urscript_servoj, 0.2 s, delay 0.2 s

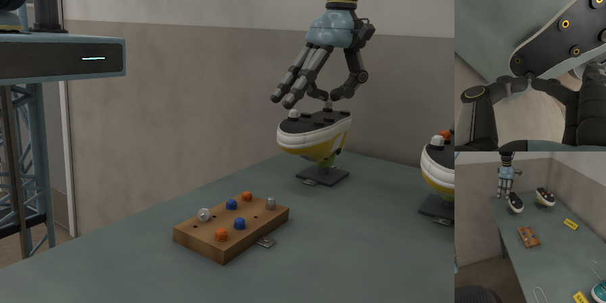R joints -10 42 43 103 -36 49 -159, 557 438 962, 0 1 -100, -65 -76 0, 5, tips 0 -16 158, 30 105 172, 0 12 160, -30 106 172. Torso joints 525. Camera 819 -349 1083, -52 80 -30, 83 55 6
servoj([-0.1800, 0.7391, 0.7424, 1.7984, -0.6340, 0.8556, -2.7815])
rq_move(247)
set_thumb([0.000, -0.016, 0.158])
set_index([0.030, 0.105, 0.172])
set_middle([0.000, 0.012, 0.160])
set_ring([-0.030, 0.106, 0.172])
set_torso([0.525])

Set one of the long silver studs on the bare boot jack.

servoj([-0.2822, 0.6891, 0.5943, 1.7991, -0.5101, 0.8061, -2.2472])
rq_move(255)
set_thumb([0.000, -0.002, 0.150])
set_index([0.030, 0.110, 0.169])
set_middle([0.000, -0.010, 0.146])
set_ring([-0.030, 0.109, 0.169])
